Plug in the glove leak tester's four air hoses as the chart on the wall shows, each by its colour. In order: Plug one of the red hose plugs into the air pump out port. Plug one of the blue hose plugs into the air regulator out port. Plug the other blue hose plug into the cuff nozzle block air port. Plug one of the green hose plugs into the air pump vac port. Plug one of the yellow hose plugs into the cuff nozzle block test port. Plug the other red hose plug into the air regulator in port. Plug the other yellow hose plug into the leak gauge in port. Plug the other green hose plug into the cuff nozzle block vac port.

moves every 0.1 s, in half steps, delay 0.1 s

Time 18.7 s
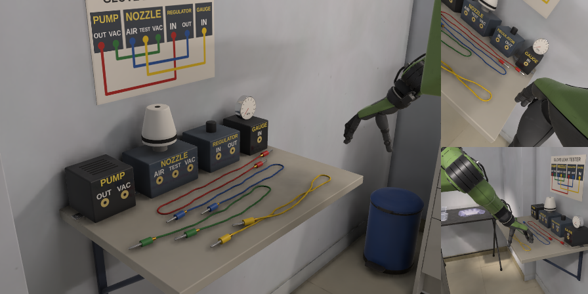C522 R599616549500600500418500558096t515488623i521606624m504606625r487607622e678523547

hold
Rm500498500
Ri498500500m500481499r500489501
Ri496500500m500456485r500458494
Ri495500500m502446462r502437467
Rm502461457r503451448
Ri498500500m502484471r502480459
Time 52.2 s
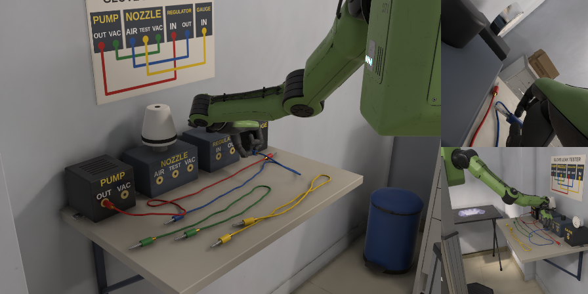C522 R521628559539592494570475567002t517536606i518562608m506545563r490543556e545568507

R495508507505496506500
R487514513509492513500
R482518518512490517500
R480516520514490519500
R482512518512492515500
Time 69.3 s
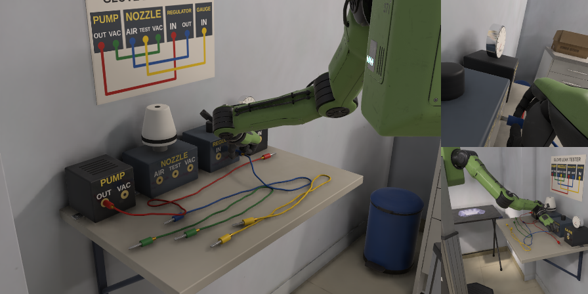C522 R511633570485591538577486562001t515535606i518557608m507545563r490543556e563570509

R480498516498506504500
R478498518
R480500518
R483498514498496500500
R485498512498492500500
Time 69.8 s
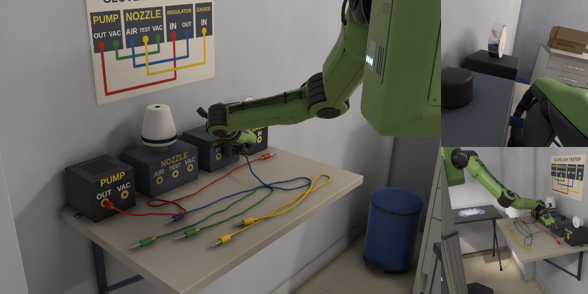C522 R509634572485591538580488559001t514535606i518557608m507545563r490543556e558570508

R485498512500490500500
R485498512500490500500
R491498507500490498500
R498498500502490496500
R498498500
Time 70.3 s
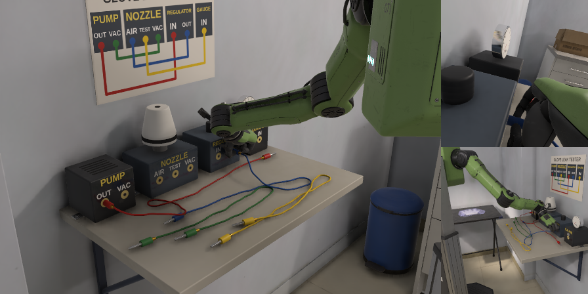C522 R509633572484592537575487565001t515535606i518557608m507545563r490543556e560570509

hold
R496498500500498500500
hold
hold
R498500496t503518489i504482488
R499498494t501507496i502492496
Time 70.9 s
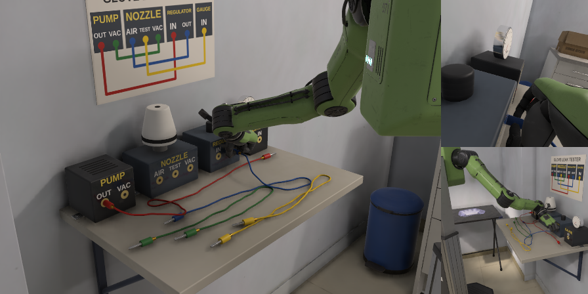C522 R509633572484591537573486567002t516534606i518557608m507545563r490543556e562569509

R501498494t500499500i500500501
R501494494502500498500t500498500i500501500
R502478486504498498500t499496501i499502499
R503464475506494497500t499496501i499503499
R500460464508482497500t500497500i499505499m500499504r500498504
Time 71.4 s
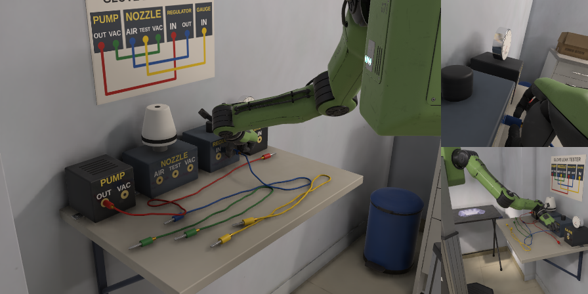C522 R509632571484591538573485567006t517532607i518560609m507545563r490543556e564569510

R499464456506470499500t501499499m500500506r500499505
R494474442502458502500m500500506r500499505
R489482433498452502500m500500506r500499505
R484490427494448503500m500499505r500499505
R480496426490444505500i500499500r500499504
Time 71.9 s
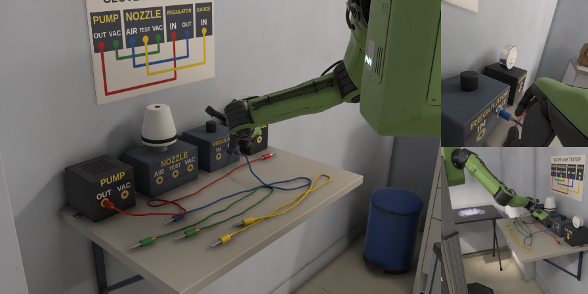C522 R508623558474590536552482584011t517529606i517565608m507544571r490541562e577561515

R478504424487444505500
R475510422484444504500
R476514424484444500500
R474516424486444498500
R474518424486444500500
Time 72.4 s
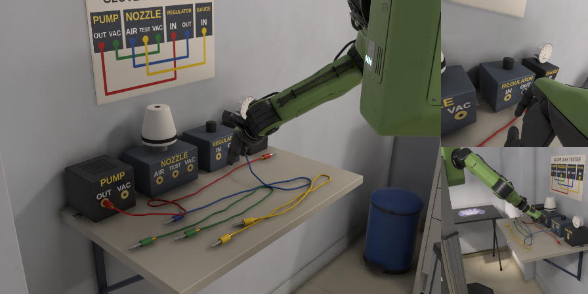C522 R502624538460591509506493600010t517529606i517564608m507543574r490540566e585550520

R474520424488444499500
R476520430490446501500
R479522436492452503500
R482524446494460505500
R485526455499468506500
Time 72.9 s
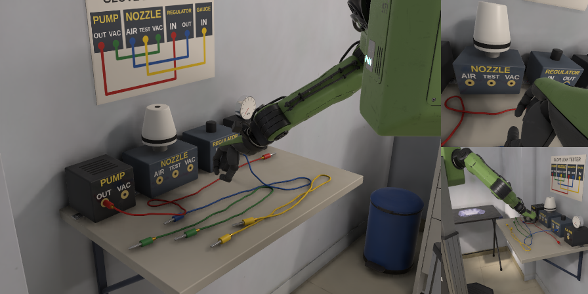C522 R495629517462590480456502590010t517529606i517564608m507543574r490540566e589553517

R489526469498480504500
R494524481
R497516490
R498506496500500500500
hold
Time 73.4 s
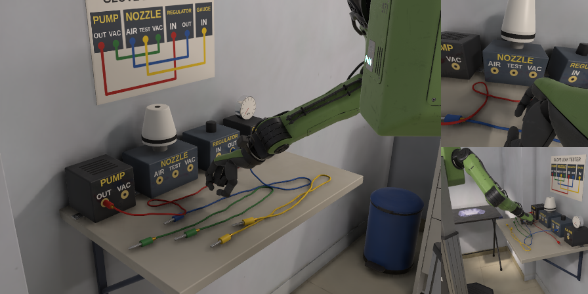C522 R493635511463589475446501584010t517529606i517564608m507543574r490540566e591561511

hold
R491504493511502493500
R480510486520502482500
R472514479523502475500
R472516481521500470500
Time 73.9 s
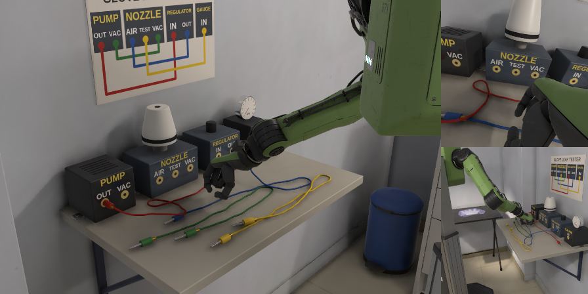C522 R491636510467593481446498584010t517529606i517564608m507543574r490540566e590567507

R474520483516498466500
R478522486512496464500
R483522490507496469500
R489520495505496475500
R496512498502496486500
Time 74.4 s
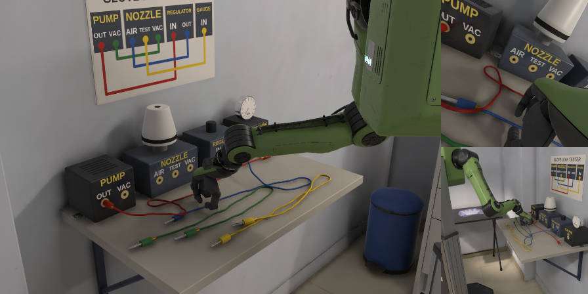C522 R486642506497600494445503583010t517529606i517564608m507543574r490540566e575583491

hold
hold
R500502500t500504500i500496500
Rt501505500i501495500
Rt500504500i500495500
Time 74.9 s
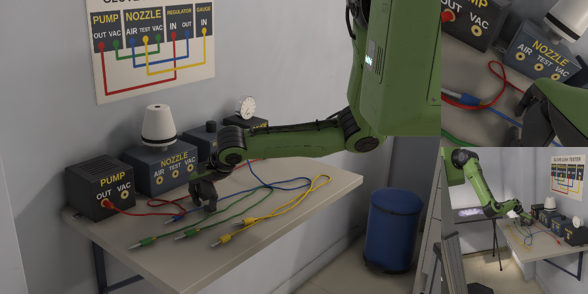C522 R486643506501600495443505582007t517531606i518562608m507543574r490540566e574584491

Rt500503500i500495500
Ri501495500
Rt500502500i501495500
Rt500502500i500495500
Rt500503500i500496500
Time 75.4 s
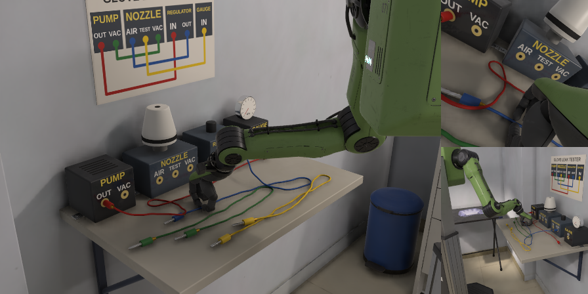C522 R486643506501600495443505582000t517535606i519555607m507543574r490540566e574584491

Rt500503500i500496500
Rt500504500i501496500
Rt500505499i501496499
Rt500501499i500499500
Rt500505497i500496497r500500499
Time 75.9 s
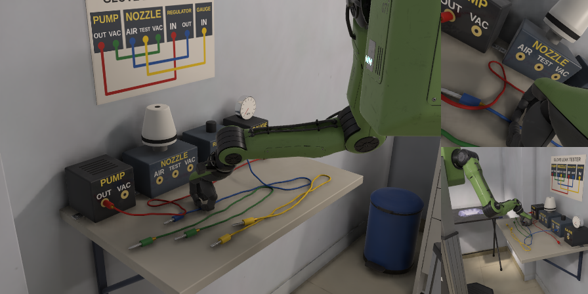C522 R486643506501600495443505582000t518538608i520551609m507543574r490540566e574584491

R500502500t501508495i501493495m500500497r500500497
Rt501510494i502492494
Ri502492495m500500497r500500497
Rm500500497r500500497
Rm500500497
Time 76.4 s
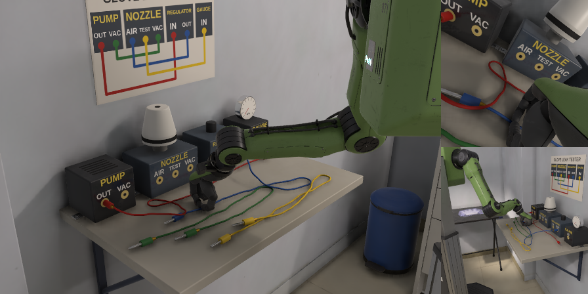C522 R486643506501600495443505582000t517538607i519551608m507544571r490540563e574584491

Rm500500497r500501497
R500500502m500500497
R504498518501504508500m500500497r500501497
R508496535502508516500m500500497
R516494551499508526500r500501498
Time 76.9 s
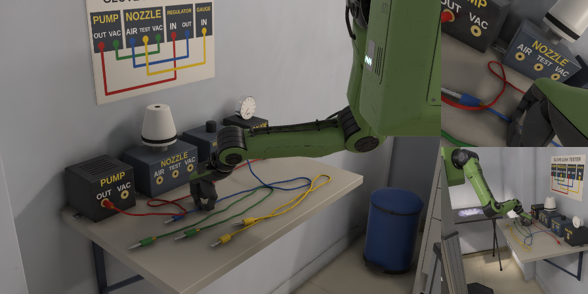C522 R486643507499600495444504583000t517538607i519551608m507544566r490542558e575583492

R522494558495508533500m500501498
R534496557490506533500r500501499
R544500552485504530500
R551502543479504524500
R554504532476502521500
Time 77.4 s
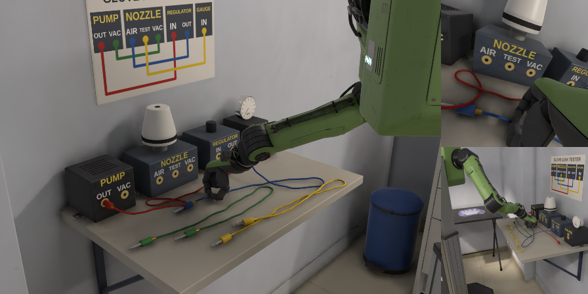C522 R492642521474596490450495586000t517538607i519551608m507545563r490543556e586569506

R547504523477502513500
R536504514483502508500
R521502506490502503500
hold
hold
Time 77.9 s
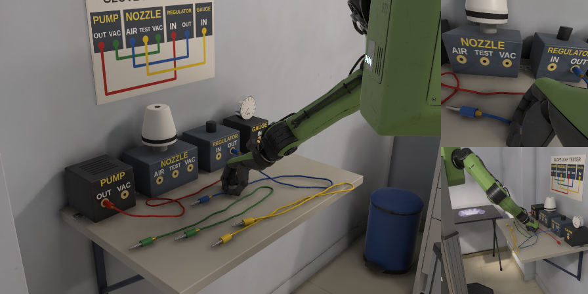C522 R502643526463590475451505587000t517538607i519551608m507545563r490543556e592556514

hold
Rt501509495
Rt500503497i500500497m499500502r500499503
Rt500494499i499510499m499499504r500497506
Rt500489500i498515500m500499510r500499507
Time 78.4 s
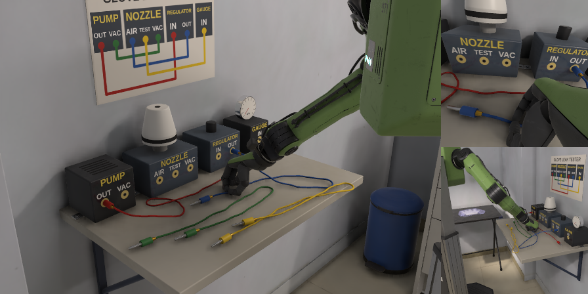C522 R502643525464590475451505587000t517538606i519553607m506545564r490542558e592556514

Rt500488501i498514501m500499508r500499506
Ri499507501m500500505r500500504
Rt500498500m500500502
Rr500500501
R498494500500498500500i500501500
R496482496500496500500
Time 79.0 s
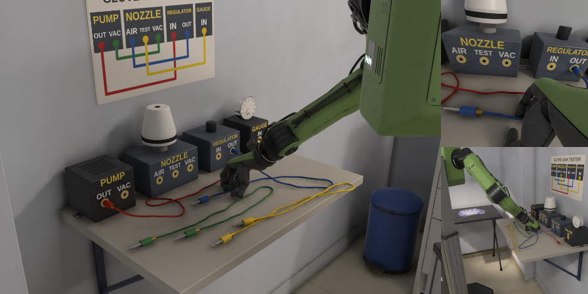C522 R502643525464590475451505587014t517526606i517567608m506543574r490540566e592555515

R487470489502494500500
R474464479504494502500
R465468470504492504500
R467480471504494504500
R476490479504496504500
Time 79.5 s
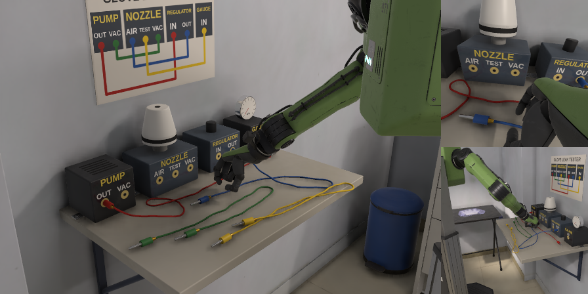C522 R497635521464590475447502585014t517526606i517568608m506543574r490540566e590553517

hold
R496500496
hold
hold
R491502493511498495500
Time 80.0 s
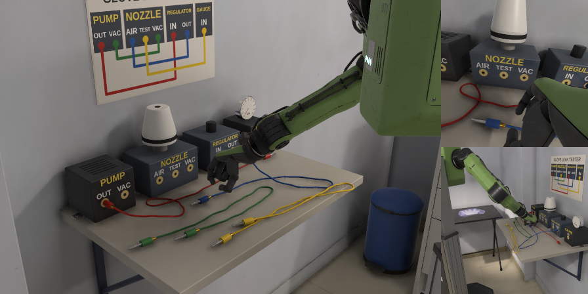C522 R494635519463590476446500584014t517526606i517568608m506543574r490540566e590555515

R483506488523496485500
R478508482528496479500
R476510484527496475500
R476512484523496471500
R478514486521496468500
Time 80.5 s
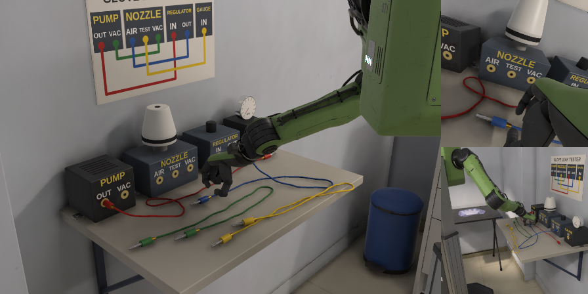C522 R491637517475597492443493582014t517526606i517568608m506543574r490540566e587567507

R481516488516494466500
R481518490512492464500
R485520494508490467500
R489518495505490473500
R496510498502494484500
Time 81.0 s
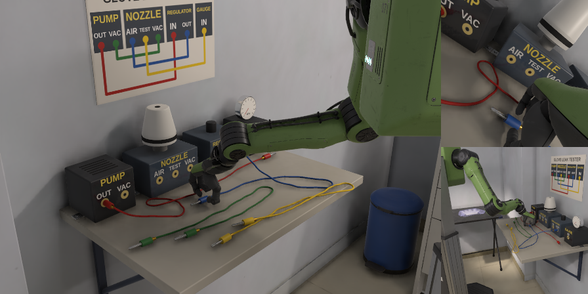C522 R487641515505600504437500577014t517526606i517568608m506543574r490540566e575581495

hold
hold
Ri500499500
R500500500t500504500i500496500
Rt500505500i500495500
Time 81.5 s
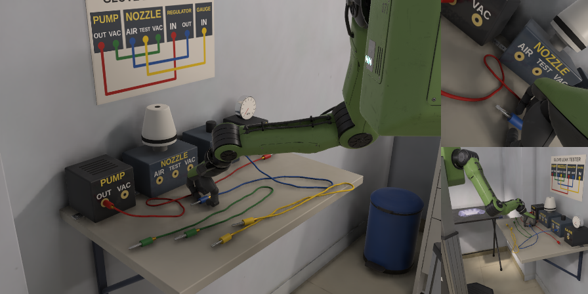C522 R487643514512599505435504576014t517526606i517568608m506543574r490540566e571582494

Ri500495500
Ri500495500
Rt500501500i501495500
Rt500502500i500495500
Rt500503500i500495500
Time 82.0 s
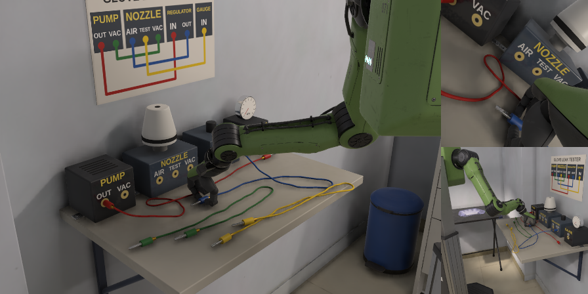C522 R487643514511599505435504576005t517532607i518560608m506543574r490540566e571582494

Rt500501499i500498499
Rt501505496i501495496m500500498r500500498
Rt501510494i502491494m500500497r500500497
Rt501510495i502491495m500500497r500500497
Rt501510496i502489495m500500497r500500497
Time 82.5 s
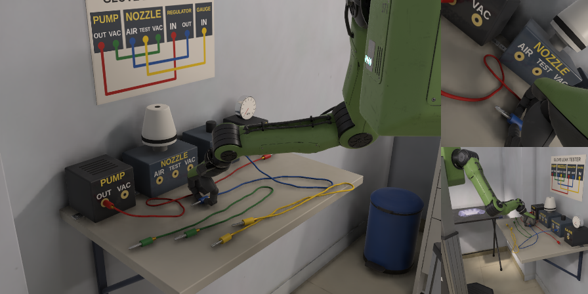C522 R487643515512599505435504576002t518534605i518558607m507543571r490541563e571582494

Rt501510496m500500497r500500497
Rm500500497
Ri502489494m500500497r500501497
R500496500
R500482500502504500500m500500497r500501497
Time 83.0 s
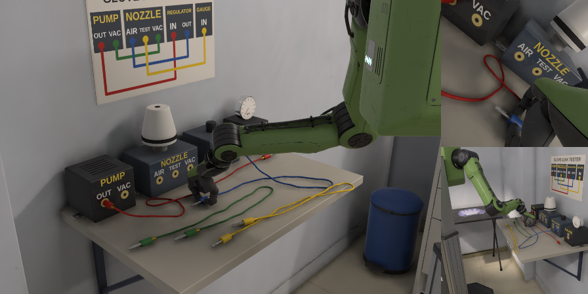C522 R487643514511599505435504576002t518534606i518558608m507543567r490541559e571582494

R498464500502512500500
R496460498498524500500
R496466498496536500500m500501498r500501499
R494470499494542499500
R492470499494546499500
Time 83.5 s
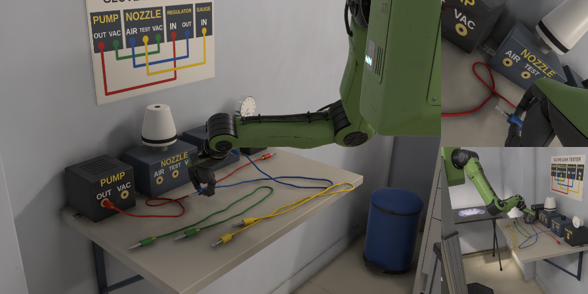C522 R486635514512599501451505587002t518534606i518558608m507544563r490542556e567582494

R490472497494546499500
R489474495494546499500
R485478494492546499500
R481482490492548501500
R477490490492546501500
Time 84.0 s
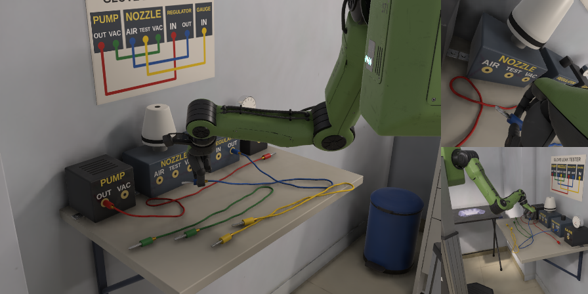C522 R484629513511599491485510598002t518534606i518558608m507544563r490543556e557583492

R477498490492546499500
R475504493492546499500
R475504495494546499500
R474506497496546498500
R474508501498546498500
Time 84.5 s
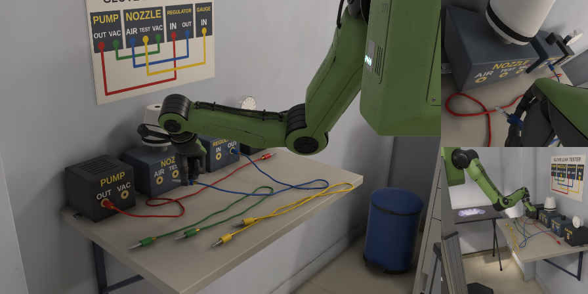C522 R476628510505598480530518594002t518534606i518558608m507544563r490543556e539582486

R474510505498546496500
R475510511500546496500
R477510513502544496500
R479512514502538496500
R480512516500526498500
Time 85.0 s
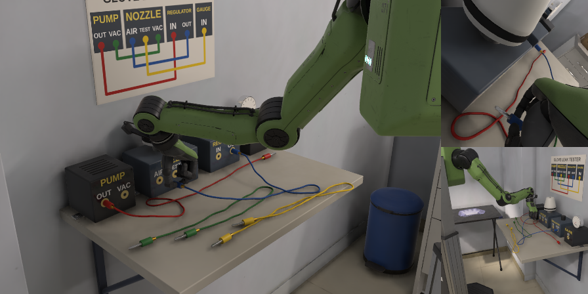C522 R470631512499598478562517576002t518534606i518558608m507544563r490543556e527578484

R482510516500512500500
R489506511
hold
R500500500500500500500
hold
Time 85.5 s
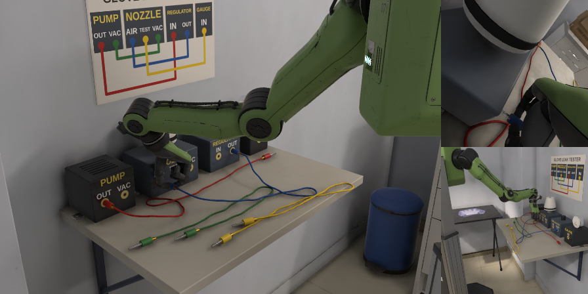C522 R466633515497597478571517568002t518534606i518558608m507544563r490543556e519573484

hold
R498500500
R496502502
R492502505500500502500
R491500507
R491500507
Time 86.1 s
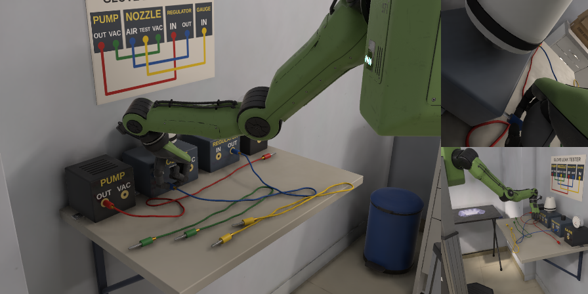C522 R466634515497597478571518568002t518534606i518558608m507544563r490543556e519573484

R493500507498500500500
hold
hold
Ri503488493m500501500
hold
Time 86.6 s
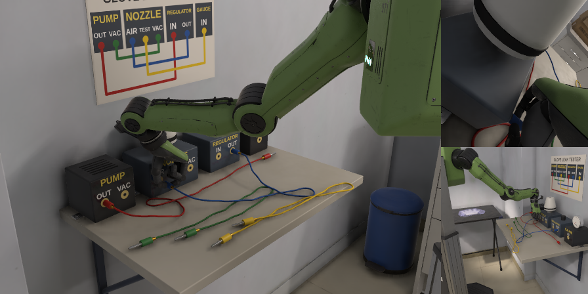C522 R464634516496597477571519568002t518534606i519558608m507544563r490543556e517571484

Rt501511495i500487491
R494494501505498506500t501518490i496483487
R494492503509498511500t501520489i498480485
R500496504514500517500t503521488i504479485
R502500502517504522500
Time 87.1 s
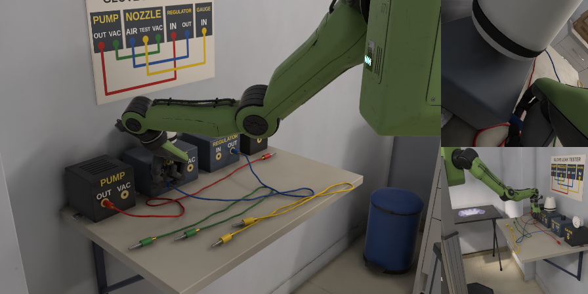C522 R463633517493598480570519569002t518534606i519558607m507545563r490543556e519572484

R502500500517506526500
R502500498517508526500
R498500500515510529500
R496500502513512531500
R496498504513514531500
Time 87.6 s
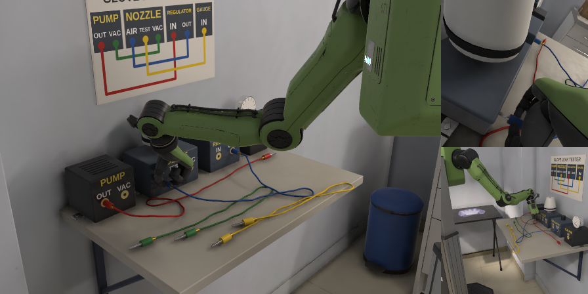C522 R463633518469595496569525567002t518534606i518557608m507545563r490543556e533581485

R495498507511514531500
R491498507506512521500
R489496509
R487496511500506502500
R485496512
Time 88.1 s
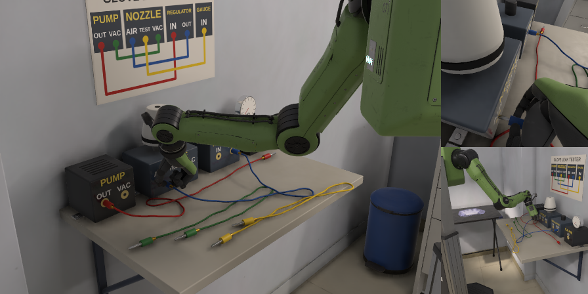C522 R462633519453588505570534563002t516535606i518557608m507545563r490543556e537582485

R489496509500504500500
hold
hold
hold
R489498511498506500500
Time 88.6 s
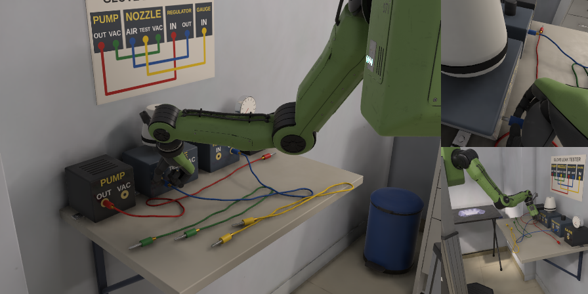C522 R461633520454588506572534561002t516535606i518557608m507545563r490543556e536582485

R485498514498510498500
R482496516498510498500
R480498518498506498500
R480498518
R480498518t506521487i505479485
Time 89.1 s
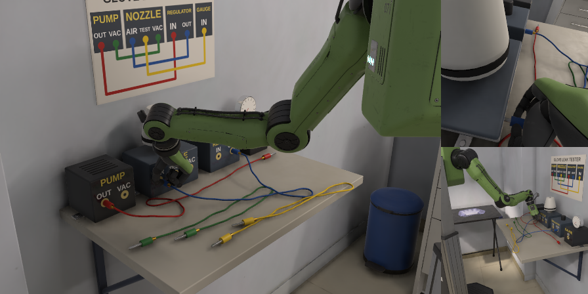C522 R459633521455589507576534556002t514535606i518558608m507545563r490543556e532580485

R484498516500498502500
R485498514502494504500
R487498511502490504500
R489498509502490504500
R494498505502490502500
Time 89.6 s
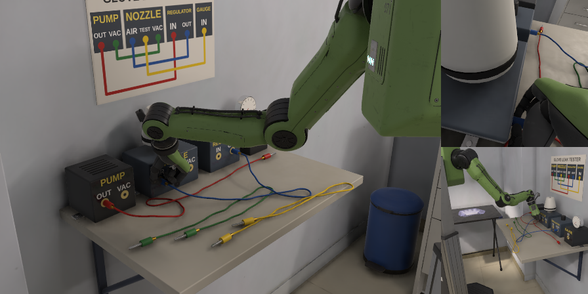C522 R458633522454589506574534559002t514535606i518558608m507545563r490543556e532580486

R500498498502490502500
R502498496
hold
hold
Rt504517490i504483489
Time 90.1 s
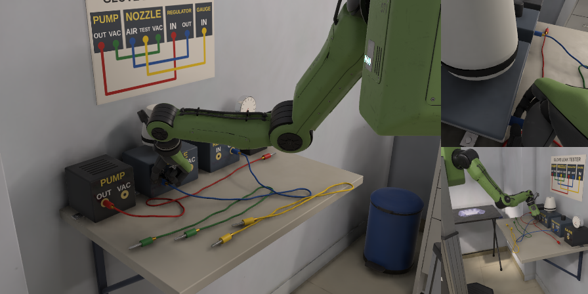C522 R458633522453588505570534563002t515535606i518557608m507545563r490543556e535581486

R502498498t501506497i501494497
R502496498t500499500i500501500
R504492498t500498500i500502500
R511478493504496500500t500496500i500502499
R519464486506492499500t500496500i500503499
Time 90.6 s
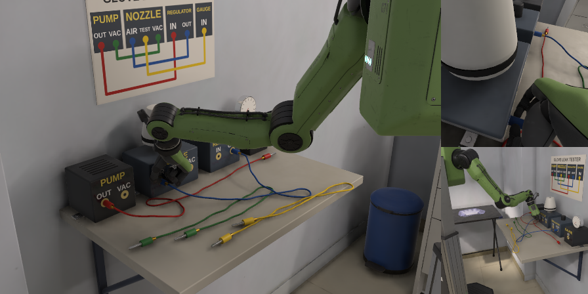C522 R459632521453588505570534563005t516533606i518561609m507545563r490543556e536581486

R520460478506480501500t500494500i499508499m500499505r500498504
R519468470508468501500t501496500i499507500m500498507r500497506
R516476460508456501500i499504500m500498507r500498506
R511482451508450501500m500500506r500500505
R506492443506444503500r500500504
